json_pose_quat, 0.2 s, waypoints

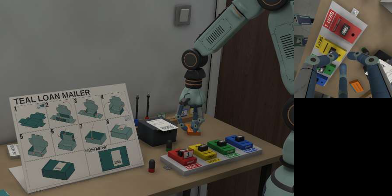R 340 9 125, -4 3 -100, 91 -41 -5, 25, tips 0 -21 146, 18 10 146, -18 11 146. Base. Camera -263 1409 702, 47 -83 -30, -86 -51 5
{"arm": {"position": [0.340, 0.009, 0.125], "rotation": [0.023, -0.841, -0.541, 0.012], "gripper": 0.025, "thumb": [0.000, -0.021, 0.146], "index": [0.018, 0.010, 0.146], "middle": [-0.018, 0.011, 0.146]}, "base": [0.000, 0.000, 0.000]}

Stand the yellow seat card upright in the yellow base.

{"arm": {"position": [0.359, -0.041, 0.130], "rotation": [0.018, -0.841, -0.541, 0.011]}}
